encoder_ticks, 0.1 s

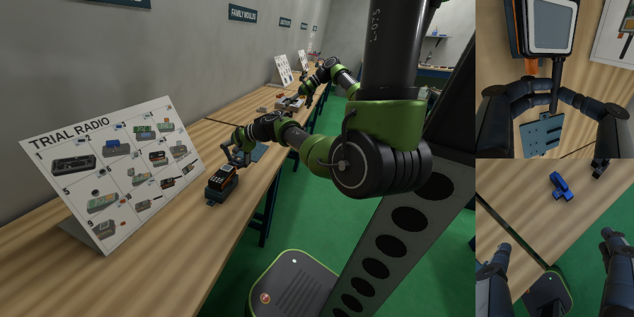R joints 36 -11 116 45 -90 73, 452 -381 152, 43 -18 -89, -39 -92 0, 126, tips 0 -75 146, 12 74 147, -12 74 147. L joints -33 -26 108 -60 -51 -103, 397 149 54, 36 10 -93, 89 28 37, 4, tips 0 11 128, 12 -11 130, -12 -10 130. Torso joints 779. Base. Camera -55 632 478, 56 -64 -52, -73 -68 6
2462,1925,3373,2562,1030,2874,126,0,-75,146,12,74,147,-12,74,147,1678,1753,3281,1369,1473,874,4,0,11,128,12,-11,130,-12,-10,130,779,0,0,2048

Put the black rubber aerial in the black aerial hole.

2459,1922,3378,2560,1031,2876,126,0,-75,146,12,74,147,-12,74,147,1692,1745,3282,1369,1486,871,0,0,-1,121,12,-1,125,-12,0,124,779,0,0,2048
